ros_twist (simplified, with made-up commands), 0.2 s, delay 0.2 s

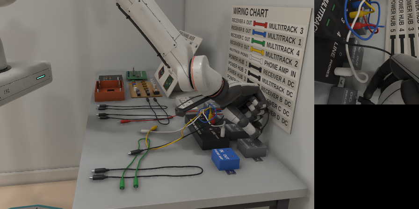R 882 108 54, 70 -14 -70, 22 98 2, 0, tips 24 54 155, 27 79 157, 9 64 89, -15 62 79, -32 59 72. Base. Camera 748 -704 422, -20 92 -34, 98 21 0

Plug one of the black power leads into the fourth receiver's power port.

twist: {linear: {x: -0.019, y: 0.003, z: 0.000}, angular: {x: 0.00, y: 0.00, z: 0.00}}
gripper: {position: 0.000}
thumb: {thumb_x: 0.000, thumb_y: 0.000, thumb_z: 0.000}
index: {index_x: 0.000, index_y: 0.000, index_z: 0.000}
middle: {middle_x: 0.000, middle_y: 0.000, middle_z: 0.000}
ring: {ring_x: 0.000, ring_y: 0.000, ring_z: 0.000}
little: {little_x: 0.000, little_y: 0.000, little_z: 0.000}
cmd_vel: {linear: {x: 0.000, y: 0.000}, angular: {z: 0.00}}
